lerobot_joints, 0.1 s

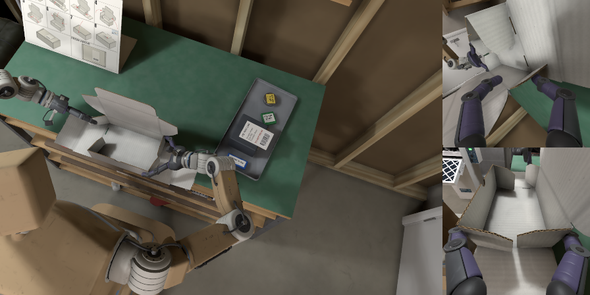R joints 48 41 -58 86 -54 22 122, 397 -97 46, 0 88 -47, 100 0 0, 126, tips 0 -85 138, 0 82 140. L joints 73 50 -94 86 -31 33 25, 435 159 65, 6 -85 -53, 35 52 -78, 51, tips 0 35 146, 0 -33 147. Torso joints 489. Base. Camera 39 -371 1230, 37 3 -93, 32 -94 9
{"right_j1.pos": 47.8, "right_j2.pos": 40.7, "right_j3.pos": -58.4, "right_j4.pos": 86.0, "right_j5.pos": -53.8, "right_j6.pos": 21.8, "right_j7.pos": 122.4, "right_grip.pos": 100, "right_thumb_x.pos": 0.0, "right_thumb_y.pos": -84.9, "right_thumb_z.pos": 138.3, "right_index_x.pos": 0.0, "right_index_y.pos": 81.6, "right_index_z.pos": 139.8, "left_j1.pos": 72.9, "left_j2.pos": 50.0, "left_j3.pos": -94.1, "left_j4.pos": 86.3, "left_j5.pos": -31.0, "left_j6.pos": 33.2, "left_j7.pos": 24.9, "left_grip.pos": 40, "left_thumb_x.pos": 0.0, "left_thumb_y.pos": 35.1, "left_thumb_z.pos": 146.3, "left_index_x.pos": 0.0, "left_index_y.pos": -32.6, "left_index_z.pos": 146.6, "t1.pos": 489.4, "forward.pos": 0.0, "left.pos": 0.0, "turn_left.pos": 0.0}

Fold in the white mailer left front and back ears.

{"right_j1.pos": 47.5, "right_j2.pos": 40.8, "right_j3.pos": -58.5, "right_j4.pos": 86.0, "right_j5.pos": -53.5, "right_j6.pos": 21.5, "right_j7.pos": 122.2, "right_grip.pos": 100, "right_thumb_x.pos": 0.0, "right_thumb_y.pos": -72.6, "right_thumb_z.pos": 143.8, "right_index_x.pos": 0.0, "right_index_y.pos": 58.9, "right_index_z.pos": 147.7, "left_j1.pos": 68.0, "left_j2.pos": 50.6, "left_j3.pos": -87.4, "left_j4.pos": 92.5, "left_j5.pos": -32.2, "left_j6.pos": 25.8, "left_j7.pos": 47.0, "left_grip.pos": 39, "left_thumb_x.pos": 0.0, "left_thumb_y.pos": 33.7, "left_thumb_z.pos": 146.2, "left_index_x.pos": 0.0, "left_index_y.pos": -32.5, "left_index_z.pos": 146.4, "t1.pos": 489.3, "forward.pos": 0.0, "left.pos": 0.1, "turn_left.pos": 0.0}
